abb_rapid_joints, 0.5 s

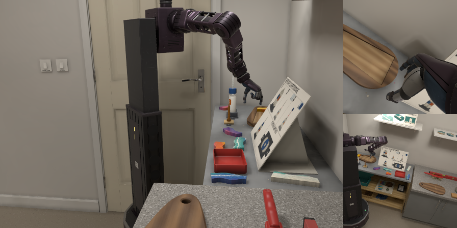R joints 72 88 -124 123 13 -57 119, 314 -391 978, -2 8 -100, 72 -69 -7, 41, tips 13 2 104, 13 76 105, 5 36 62, -9 34 56, -18 32 50. Torso joints 859. Base. Camera -701 -1571 1330, 42 87 -26, 90 -44 -3
MoveAbsJ [72.0,88.2,-123.8,123.2,13.4,-56.5,119.0], vmax, fine, tool0;
g_MoveTo 41.4;
Set_thumb [12.7,2.4,104.5];
Set_index [12.6,76.4,105.3];
Set_middle [5.5,36.5,62.3];
Set_ring [-8.6,33.7,55.6];
Set_little [-18.3,32.4,50.0];
Set_torso [858.8];
Set_base [0.0,0.0,0.0];

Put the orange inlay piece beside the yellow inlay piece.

MoveAbsJ [69.3,110.6,-132.8,120.3,-11.8,-31.1,129.2], vmax, fine, tool0;
g_MoveTo 41.5;
Set_thumb [12.7,2.3,104.5];
Set_index [12.6,76.5,105.3];
Set_middle [5.7,36.4,62.3];
Set_ring [-8.8,33.8,55.5];
Set_little [-18.2,32.3,49.9];
Set_base [0.0,0.1,0.0];
